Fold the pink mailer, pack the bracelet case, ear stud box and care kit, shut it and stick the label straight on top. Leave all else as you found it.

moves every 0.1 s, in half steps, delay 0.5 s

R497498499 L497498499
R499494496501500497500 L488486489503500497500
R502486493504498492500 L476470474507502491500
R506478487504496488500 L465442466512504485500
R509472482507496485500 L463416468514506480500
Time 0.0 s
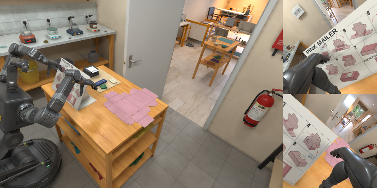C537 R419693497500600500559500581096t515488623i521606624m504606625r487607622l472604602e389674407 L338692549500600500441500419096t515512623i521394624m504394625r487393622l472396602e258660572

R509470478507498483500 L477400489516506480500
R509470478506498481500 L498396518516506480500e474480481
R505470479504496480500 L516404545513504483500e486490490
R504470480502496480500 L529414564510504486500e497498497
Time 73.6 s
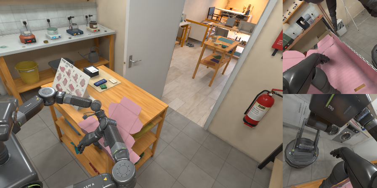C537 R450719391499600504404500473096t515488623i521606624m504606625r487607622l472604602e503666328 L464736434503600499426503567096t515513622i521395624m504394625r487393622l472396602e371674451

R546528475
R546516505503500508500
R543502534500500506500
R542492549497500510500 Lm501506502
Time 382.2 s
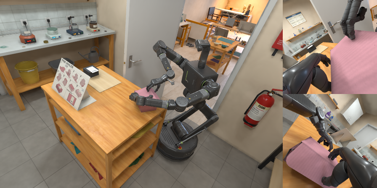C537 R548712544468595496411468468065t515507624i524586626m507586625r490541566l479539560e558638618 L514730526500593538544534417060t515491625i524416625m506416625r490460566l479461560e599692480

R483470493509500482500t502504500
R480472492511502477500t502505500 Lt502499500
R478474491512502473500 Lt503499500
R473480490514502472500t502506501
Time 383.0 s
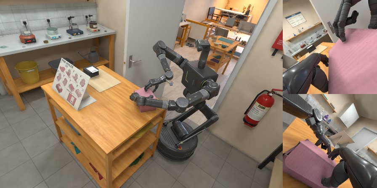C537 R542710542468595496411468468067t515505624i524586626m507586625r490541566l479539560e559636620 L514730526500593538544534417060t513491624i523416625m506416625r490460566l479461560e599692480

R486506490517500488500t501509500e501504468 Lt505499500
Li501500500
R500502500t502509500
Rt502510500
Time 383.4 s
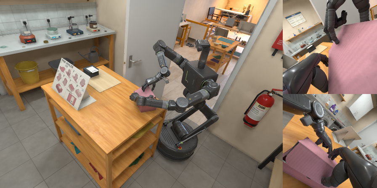C537 R537708540485598509407489466067t515505625i524586626m507586625r490541566l479539560e559636618 L514730526500593538544534417060t514491624i523416625m506416625r490460566l479461560e599692480

Lt505500500
Li500501500
Rt502509500
Ri501499500
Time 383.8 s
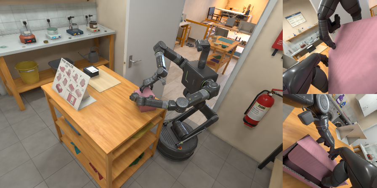C537 R535709539492598519406499466066t514505624i523587625m507586625r490541566l479539560e560636614 L514730526500593538544534417060t514491624i524415625m506416625r490460566l479461560e599692480

Lt506499500
hold
hold
Li501500500
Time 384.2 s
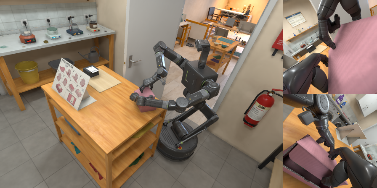C537 R535709539491598519406498465065t515507624i523587625m507586625r490541566l479539560e560636614 L514730526500593538544534417060t514491624i524416625m506416625r490460566l479461560e599692480

R500504500499500504500t503509500
R500508500495500515500
R503514501489498523500
R510518503487498524500t502507500 Lt505499501
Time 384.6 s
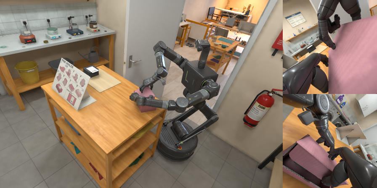C537 R535709539491598519406498465064t515507624i524586625m507586625r490541566l479539560e560636614 L514730526500593538543534417060t515491624i524416625m506416625r490460566l479461560e599692480

R515522507487498524500 Lt505499501
R520522510488500525500t502505500i499500500
R522520509488500525500i499500500
R517512505491500518500t501503500e493514492 Li499500500
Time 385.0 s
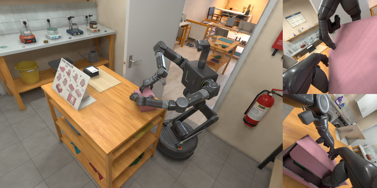C537 R534710539486598517406492466062t515509624i524586625m507586625r490541566l479539560e560636614 L514730526500593538544534417060t515491624i524416625m506416625r490460566l479461560e599692480

Re493514498
Rt501502500 Lt503499500
hold
Rt501501500i500497500 Lt502498500
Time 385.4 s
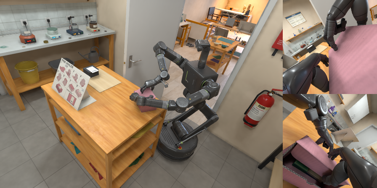C537 R536714540469595508410474466061t516510624i524587625m507586625r490541566l479539560e559637613 L514730526500593538544534417060t516491625i524416625m506416625r490460566l479461560e599692480

hold
hold
Rt502502500
Ri500497500 Lt501498499
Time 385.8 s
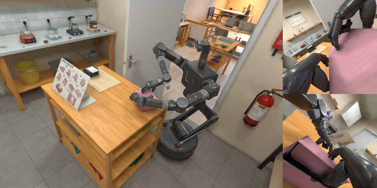C537 R537715540464593505411468467063t515510624i523588625m507586625r490541566l479539560e558639613 L514730526500593538544534417060t517491625i523416625m506416625r490460566l479461560e599692480

R506500500504500492500
R514502497509500482500i501496500
R520500497512500473500t501503500 Lt501499500
R528500501513500470500
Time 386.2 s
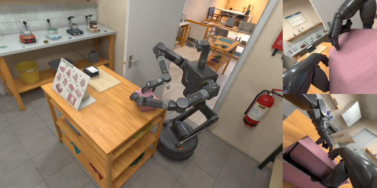C537 R537715540464593505411468467064t515508624i523587625m507586625r490541566l479539560e558639613 L514730526500593538544534417060t516491625i523416625m506416625r490460566l479461560e599692480

R530498507514500472500 Lt499501500
R530498513514500474500i500493501m499497500e503492503
R531500515511500477500i500491501m499496500
R531504515510500480500t499506501i500489501
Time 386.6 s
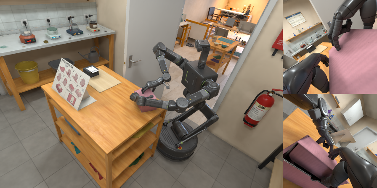C537 R539715540471595509409475466067t516507624i524588625m507588625r490541566l479539560e559639613 L514730527500593538544534417059t516490624i523416625m506416625r490460566l479461560e599692480

R530510513510498480500m500497500
R527516512512498479500t498506500i500487500m500499500
R520518508509500482500t499507500i499485500m501501500
R510514505505500490500t499500500
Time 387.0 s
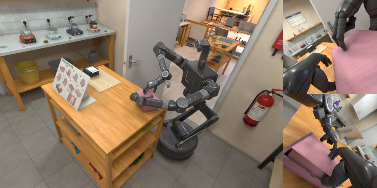C537 R544714541487598517406494465069t516505624i524591625m506588625r490541566l479539560e559637614 L514730526500593538544534417059t516490624i523416625m506416625r490460566l479461560e599692480

Rt500497500 L500492500
R506498504i500498500m500501500 L497486499
R506486504i501499500 L491470499
R503470503t500499500i501501500 L486452496
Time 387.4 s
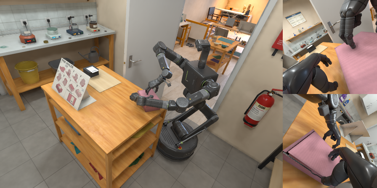C537 R549716543498597522407506465059t515510625i524583626m506585625r490541566l479539560e558638614 L514730526500593538544534417059t516490624i523416625m506416625r490460566l479461560e599692480

R501458502i500505500 L483442495
R501458502i500506500 L483442493
R503470501i500505500 L488460496
L496478499
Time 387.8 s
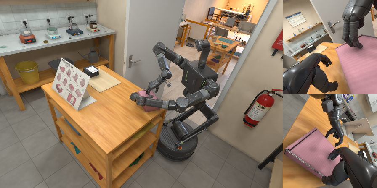C537 R550716544501597523407509465059t515508625i523579625m507586625r490541566l479539560e558638614 L514729526500593538544534417059t516490624i523416625m506416625r490460566l479461560e598691481

hold
L503498501
hold
hold
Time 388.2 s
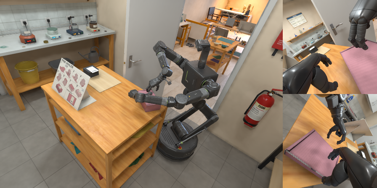C537 R550710544501597523407510465063t515508625i524584625m507586625r490541566l479539560e560635616 L510719525500593538544534417059t516490624i523416625m506416625r490460566l479461560e594684486

R503496501 L518492498498496505500
L536486494495492510500e546510412
Re503494497 L552474484496490512500e562502393
L562456472495488510500
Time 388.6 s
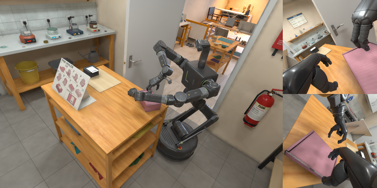C537 R550709544501597524407510465064t515508625i524586625m507586625r490541566l479539560e560635616 L510718525500593538544534417059t516490624i523416625m506416625r490460566l479461560e594684486

L566440458496488508500
L564434446499490503500
L560442437501496497500
L558460425504502492500e548482456
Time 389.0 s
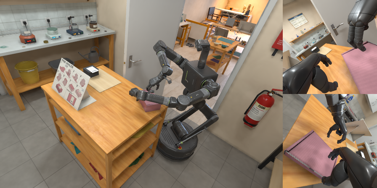C537 R550709544501597524407510465064t515508625i524586625m507586625r490541566l479539560e560635616 L514716524494593535545534418059t516490624i523416625m506416625r490460566l479461560e602685473

L556490419505508490500
L551522421505512490500
L544542432506514492500
L533548450504514494500
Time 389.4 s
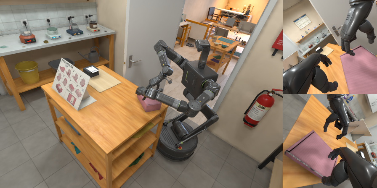C537 R550708544501597524407510465064t515508625i524586625m507586625r490541566l479539560e560634616 L526704514489594533550534420059t516490624i523416625m506416625r490460566l479461560e615681458

L523536469502510495500
L511520488
L504504499
hold
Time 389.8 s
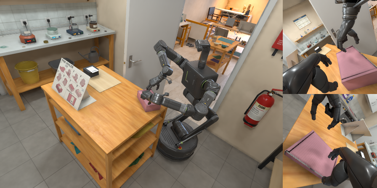C537 R550709544501597524407510465064t515508625i524586625m507586625r490541566l479539560e560634616 L537707498496593537547534419059t516490624i523416625m506416625r490460566l479461560e622682452

hold
hold
hold
L499498504
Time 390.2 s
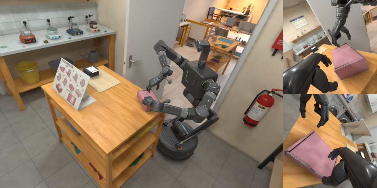C537 R550709544501597524407510465064t515508625i524586625m507586625r490541566l479539560e560634616 L539712494500592538544534417059t516490624i523416625m506416625r490460566l479461560e623685452

hold
hold
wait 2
B500499505
B500498514
